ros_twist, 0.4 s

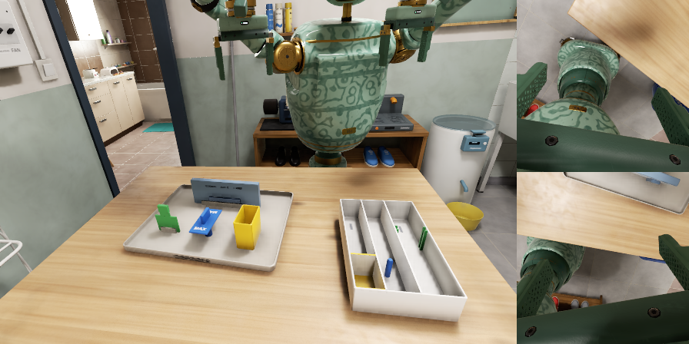R 361 -440 335, 0 0 -100, 0 -100 0, 110. L 411 -27 333, 0 0 -100, 0 -100 0, 110. Base. Camera 1065 -600 424, -87 21 -45, 27 96 -7

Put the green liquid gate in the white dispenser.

right_twist: {linear: {x: 0.000, y: 0.000, z: 0.000}, angular: {x: 0.00, y: 0.00, z: 0.00}}
right_gripper: {position: 0.110}
left_twist: {linear: {x: 0.000, y: 0.000, z: 0.000}, angular: {x: 0.00, y: 0.00, z: 0.00}}
left_gripper: {position: 0.110}
cmd_vel: {linear: {x: 0.106, y: -0.043}, angular: {z: 0.336}}
